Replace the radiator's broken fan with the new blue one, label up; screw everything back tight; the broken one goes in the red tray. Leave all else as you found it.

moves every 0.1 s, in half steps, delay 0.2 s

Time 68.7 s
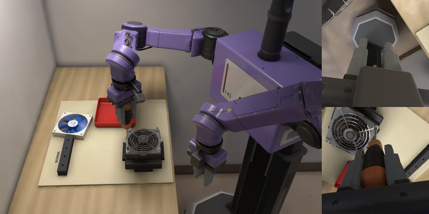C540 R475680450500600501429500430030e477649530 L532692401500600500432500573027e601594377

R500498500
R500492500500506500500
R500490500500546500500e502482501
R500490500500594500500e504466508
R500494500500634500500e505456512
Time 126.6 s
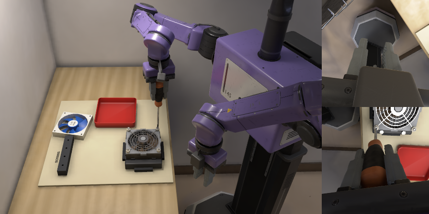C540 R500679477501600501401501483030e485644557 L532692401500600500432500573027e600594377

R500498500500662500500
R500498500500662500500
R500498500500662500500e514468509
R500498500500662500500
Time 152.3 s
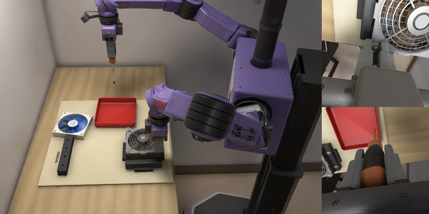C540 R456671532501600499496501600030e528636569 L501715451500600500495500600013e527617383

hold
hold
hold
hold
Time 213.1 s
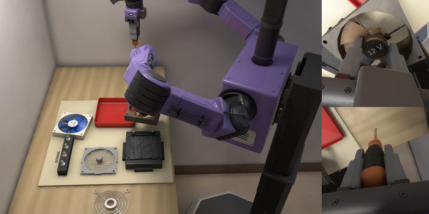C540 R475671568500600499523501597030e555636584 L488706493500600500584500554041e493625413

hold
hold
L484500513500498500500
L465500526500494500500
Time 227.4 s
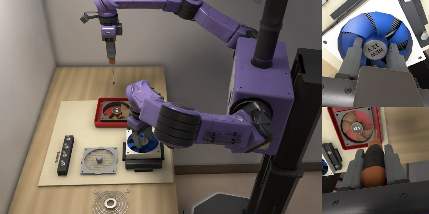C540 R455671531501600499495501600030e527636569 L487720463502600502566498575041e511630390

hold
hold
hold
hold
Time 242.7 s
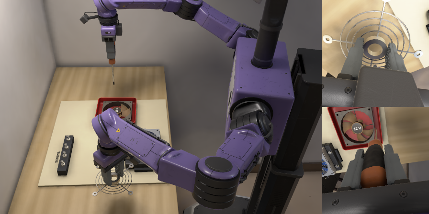C540 R455671531501600499495501600030e527636569 L468710417499600499567501574037e531644363

L563500642
L563502642503498500500e449444582
L560502640e449450588
L556504632e452458591
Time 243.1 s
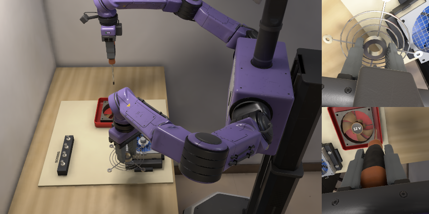C540 R455671531501600499495501600030e527636569 L477708438500600499567501574037e524634372

L546514604e460472579
L533526572
L519524540
hold
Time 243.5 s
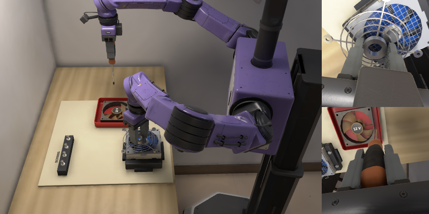C540 R455671531501600499495501600030e527636569 L486709459499600499566501575037e516627386

L502506507
hold
hold
hold
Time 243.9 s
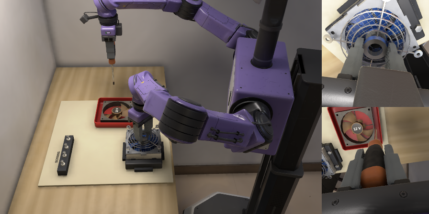C540 R455671531501600499495501600030e527636569 L488712463500600500566500575037e514626390

L500510500
L500520500
L501526498
L500526500
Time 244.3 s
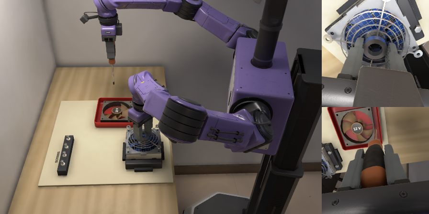C540 R455671531501600499495501600030e527636569 L488712464500600500566500575037e514626390

L500520500
hold
hold
hold
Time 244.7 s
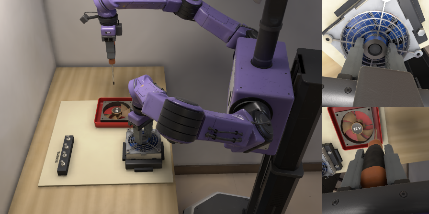C540 R455671531501600499495501600030e527636569 L488716464500600500566500575037e512627391

L501500498500502500515
hold
hold
L500500500500500500500
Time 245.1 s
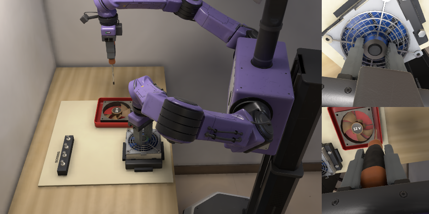C540 R455671531501600499495501600030e527636569 L488717464500600500566500575048e512627391

L500496500
L496480502
L486464501500498500500
L454454505500492500497e500494506
L418458510500482500500e489498522
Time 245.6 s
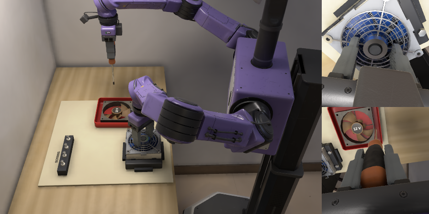C540 R455671531501600499495501600030e527636569 L488716464500600500567500575052e512627391

L386474514500470500496e474506541
L366490515500460500492e463512556
L358502516500454500500e459518564
L356508515500450500495e456524573
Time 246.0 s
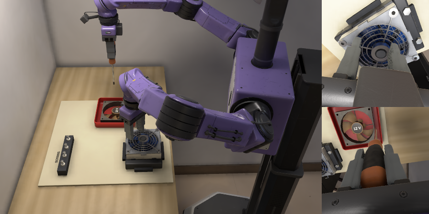C540 R455671531500600499495501600030e527636569 L478710465500600500561500579045e512627393

L356510515502450501500e455532577
L355510513500450503496e456540583
L354508515500450503500e457548592
L354508515500450503496e457560600
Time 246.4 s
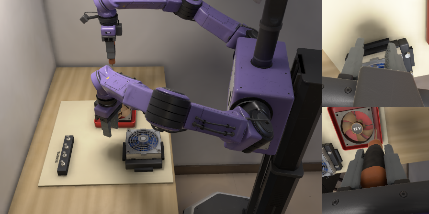C540 R455671531501600499495501600030e527636569 L457710467501600500540500592036e505630404

L358510516500450503500e459576610
L366510515500454503500e464594619
L389508513500462503500
L417506511500470503500
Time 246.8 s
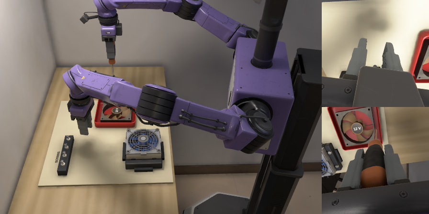C540 R455671531501600499495501600030e527636569 L434712469501600500515500599028e498638419

L449504507
L476502503500490503497
L492500501499496502497
hold
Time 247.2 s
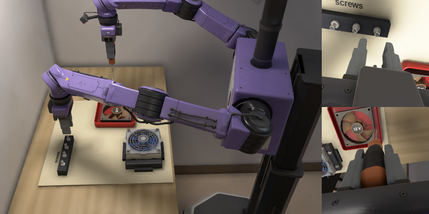C540 R455671531501600499495501600030e527636569 L420713471501600500497500600028e495653435

hold
hold
hold
hold
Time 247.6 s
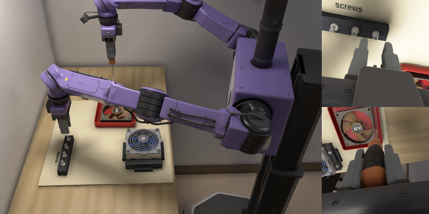C540 R455671531501600499495501600030e527636569 L419713471500600500495500600025e495655438

L500516500
L502534501
L502554501
L502562501
L503560500
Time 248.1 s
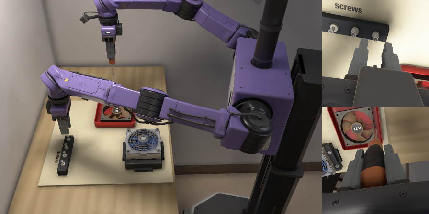C540 R455671531501600499495501600030e527636569 L419714471500600500495500600025e495656438

L501550498
L500532500502500501500
hold
hold
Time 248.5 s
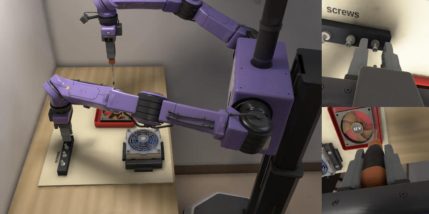C540 R455671531501600499495501600030e527636569 L419724471500600499495501600025e495659437

L500502500500500500484
hold
hold
hold
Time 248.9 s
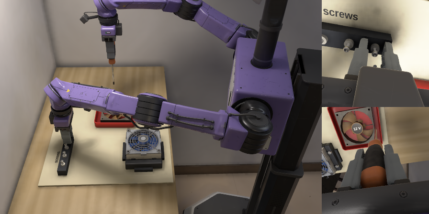C540 R455671531501600499495501600030e527636569 L419726471500600500495500600024e495660437

L502496501
L502484501500500500496
L501466498
L501452498
L501442498
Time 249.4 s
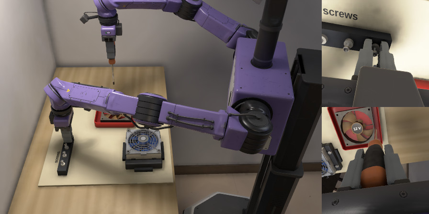C540 R455671531501600499495501600030e527636569 L419725471500600500495500600013e495659437

L502438501
L504434498
L522426492
L544418482e512406424
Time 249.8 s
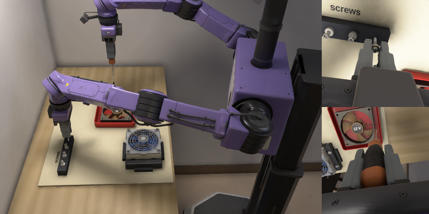C540 R455671531501600499495501600030e527636569 L419718471500600500495500600013e495655437

L577420468
L606430459
L627452453
L638472449e562410371
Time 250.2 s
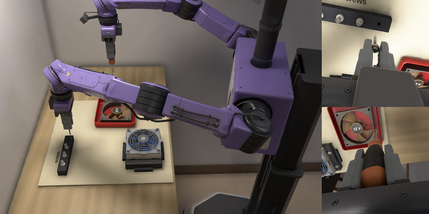C540 R455671531501600499495501600030e527636569 L423706469499600500495500600013e497643428

L642488447e565432380
L642496447e569448385
L642498447e570458392
L642500447e572466399
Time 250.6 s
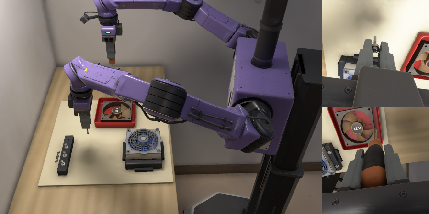C540 R455671531501600499495501600030e527636569 L442700462499600500495500600013e505628408

L638504449e570476408
L627512455e564488418
L594526467
L556538480
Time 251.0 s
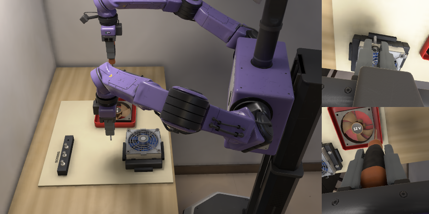C540 R455671531501600499495501600030e527636569 L463700454499600500495500600013e516622392

L525534489
hold
hold
hold
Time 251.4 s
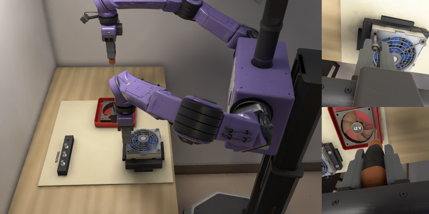C540 R455671531501600499495501600030e527636569 L475704450500600500495500600013e521622385

hold
hold
hold
L499510502
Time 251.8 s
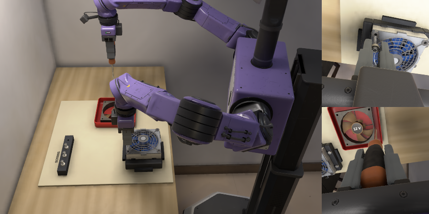C540 R455671531501600499495501600030e527636569 L476705450500600500495500600013e521622385

L499520502
L499528502
L500530500
L500522500
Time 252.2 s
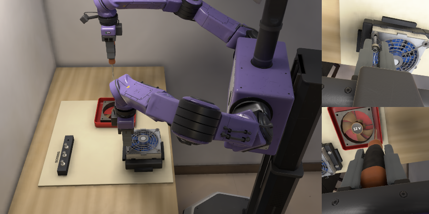C540 R455671531501600499495501600030e527636569 L475707450500600500495500600013e521622385

hold
hold
hold
hold
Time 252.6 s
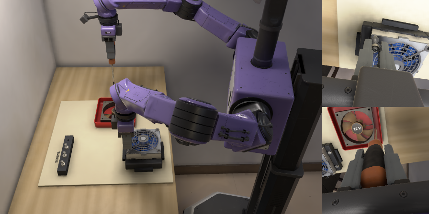C540 R455671531501600499495501600030e527636569 L475710450500600500495500600013e519623386

L500514500
L500526500
L503536500
L502536501500500500513e487516500
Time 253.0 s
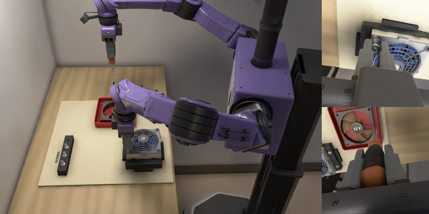C540 R455671531501600499495501600030e527636569 L475711450500600500495500600013e519623386

L503526500e488514498
L500516500e493510496
hold
L500498500
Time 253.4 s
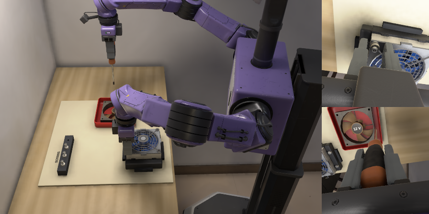C540 R455671531501600499495501600030e527636569 L475716450500600500495500600026e517625386

L500480500
L491462498
L461454493
L425460489
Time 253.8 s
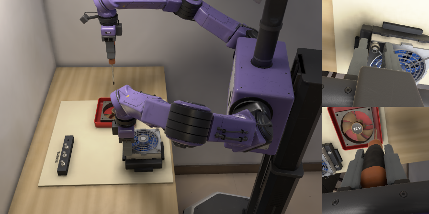C540 R455671531501600499495501600030e527636569 L475715450500600500495500600026e517625386

L392476485e469518524
L372494481e456532533
L363506479e448540540
L359510478e444544547
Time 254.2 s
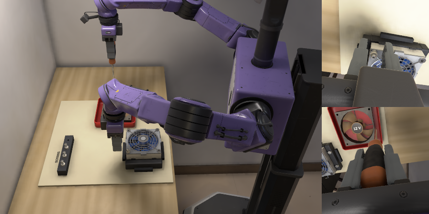C540 R455671531500600499495501600030e527636569 L465710448500600500495500600026e516624388

L359510478
L362512477
L366512478
L373512479
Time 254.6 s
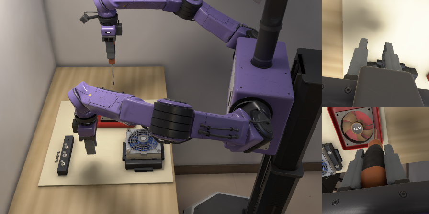C540 R455671531501600499495501600030e527636569 L443711445501600500495500600026e508631395

L395510485
L421508488
L451504493
hold
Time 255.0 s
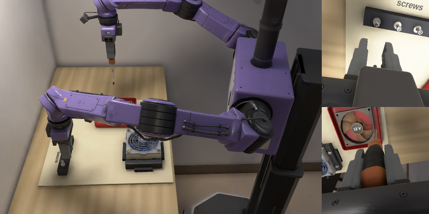C540 R455671531501600499495501600030e527636569 L425713442501600500495500600026e500640406

L490500499
hold
hold
hold
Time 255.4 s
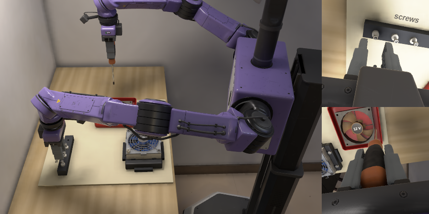C540 R455671531501600499495501600030e527636569 L420713441500600500495500600026e497644411

L500518500
L503534500
L503554500e494526495
L503560500
L500558500
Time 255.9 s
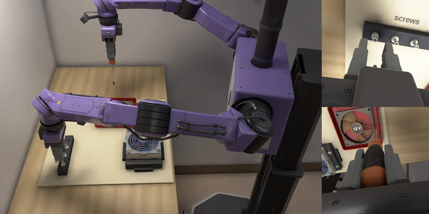C540 R455671531501600499495501600030e527636569 L420716441500600500495500600026e497645411

L500550500
L500534500
hold
hold
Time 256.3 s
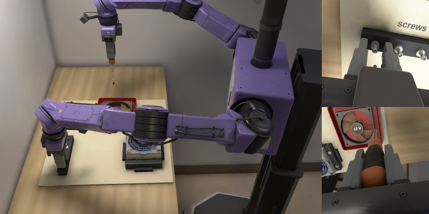C540 R455671531501600499495501600030e527636569 L420724441500600500495500600026e496649411

L502500501500500500483
hold
hold
hold
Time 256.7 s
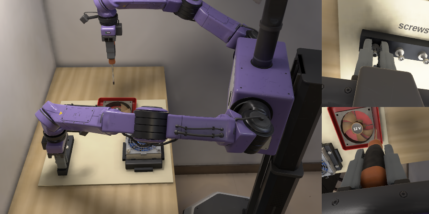C540 R455671531501600499495501600030e527636569 L420726441500600500495500600013e496650411

L500496500
L500484500
L500466500
L500450500
L501442498
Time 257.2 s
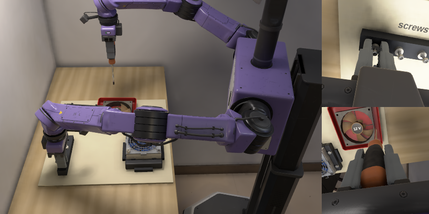C540 R455671531501600499495501600030e527636569 L420725441500600500495500600013e496650411

L501436498
L506432502
L527426512e520456480
L556424524
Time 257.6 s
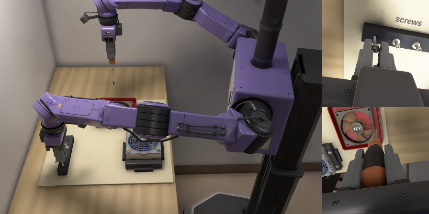C540 R455671531501600499495501600030e527636569 L420716441500600500495500600013e497646411

L588428538
L613438549
L630454557e553428450
L637468561
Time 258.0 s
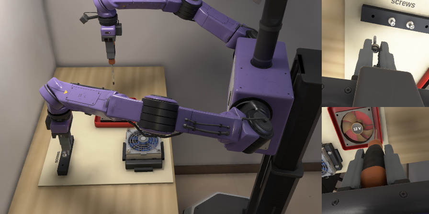C540 R455671531501600499495501600030e527636569 L428705445499600500495500600013e500638407

L640482564
L640492564
L641498562e541456482
L641500562501500498500e537460490
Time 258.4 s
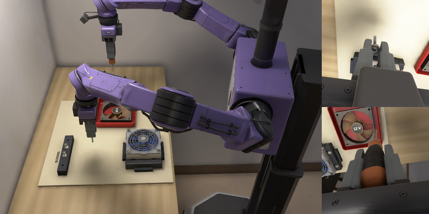C540 R455671531501600499495501600030e527636569 L448700454499600500495500600013e508627400

L641500562e535462496
L643500563e535462506
L643500563e532460514
L642502565e530462523
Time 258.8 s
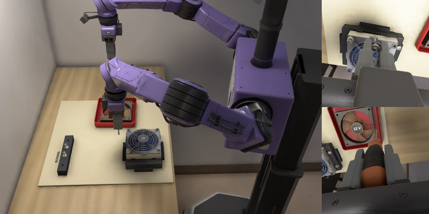C540 R455671531501600499495501600030e527636569 L469700464499600500495500600013e515620398

L637504561e527462530
L625510556e523466535
L594524540e510478532
L557536525
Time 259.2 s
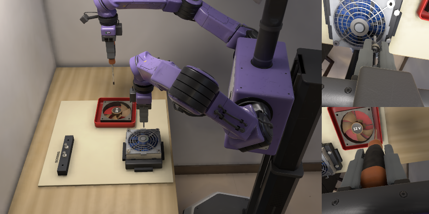C540 R455671531501600499495501600030e527636569 L491700473499600500495500600013e520614401

L527534512
hold
hold
hold
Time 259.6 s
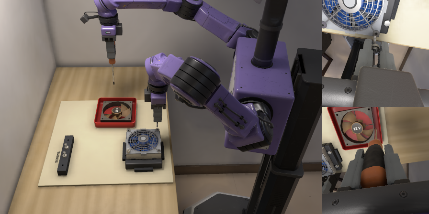C540 R455671531501600499495501600030e527636569 L500704477500600500495500600013e521611405

hold
L502510501
L500520503
L500530503
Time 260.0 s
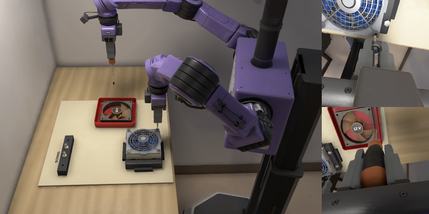C540 R455671531501600499495501600030e527636569 L500705477500600500495500600013e520611406

L502532501
hold
hold
hold
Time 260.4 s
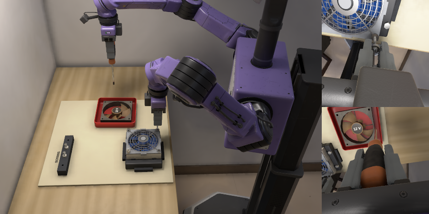C540 R455671531501600499495501600030e527636569 L500709478500600500495500600013e519612407

L500502500
hold
hold
hold
L500512500
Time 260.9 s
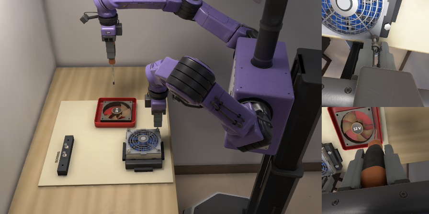C540 R455671531501600499495501600030e527636569 L500710478500600500495500600013e518612408

L500524500
L500536500e484514510
L500538500500500500513
L502528501
hold
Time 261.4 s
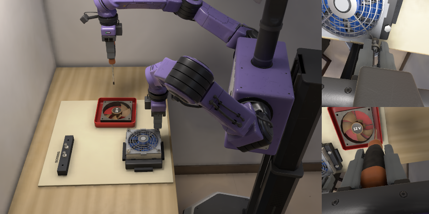C540 R455671531501600499495501600030e527636569 L500713478500600500495500600013e517613409

hold
L501496498
L497478497
L488460495
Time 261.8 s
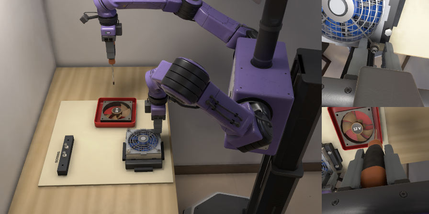C540 R455671531501600499495501600030e527636569 L500717478500600500495500600026e516614410

L455454485
L420460474e494516464
L383476461e480532465
L366492454e469542471
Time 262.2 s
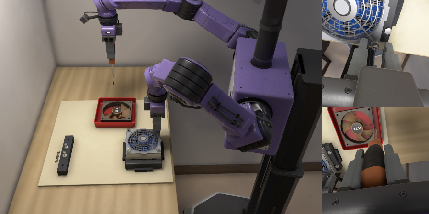C540 R455671531501600499495501600030e527636569 L499712477500600500495500600026e517613408

L355504451e466544482
L355506451e462548489
L355508451
L355508451
